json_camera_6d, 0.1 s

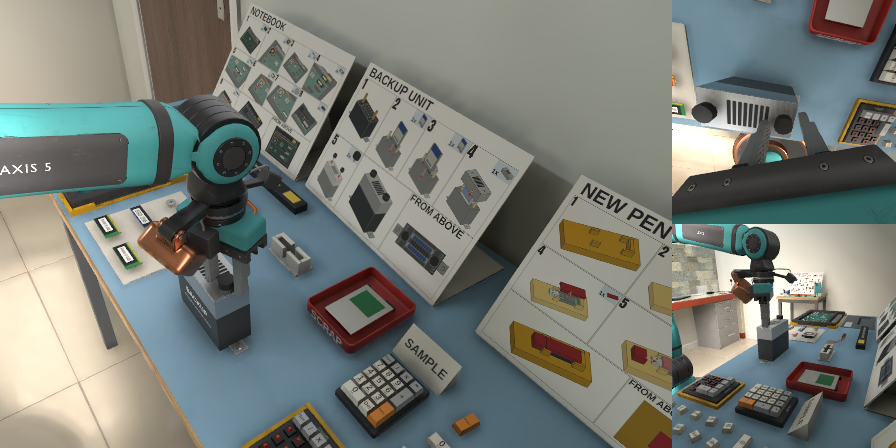R -156 77 713, -8 78 63, 88 35 -33, 40. Camera 651, 8 -77 -63
{"arm": {"position": [-0.156, 0.077, 0.713], "rotation": [0.472, -0.525, 0.709, 0.878, 0.349, -0.326], "gripper": 0.040}}

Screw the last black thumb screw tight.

{"arm": {"position": [-0.156, 0.076, 0.710], "rotation": [0.473, -0.524, 0.708, 0.878, 0.350, -0.327], "gripper": 0.040}}
